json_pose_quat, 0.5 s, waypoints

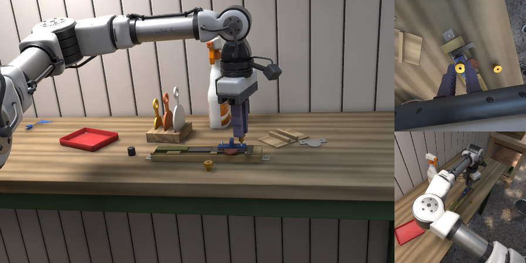R 735 153 68, 0 0 -100, -75 -66 0, 17. Base. Camera 342 -650 401, 32 88 -35, 92 -37 -9
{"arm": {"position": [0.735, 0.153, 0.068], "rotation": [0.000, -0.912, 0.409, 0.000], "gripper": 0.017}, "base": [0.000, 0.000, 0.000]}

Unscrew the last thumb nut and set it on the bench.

{"arm": {"position": [0.722, 0.131, 0.087], "rotation": [0.001, -0.727, 0.687, 0.000], "gripper": 0.010}}
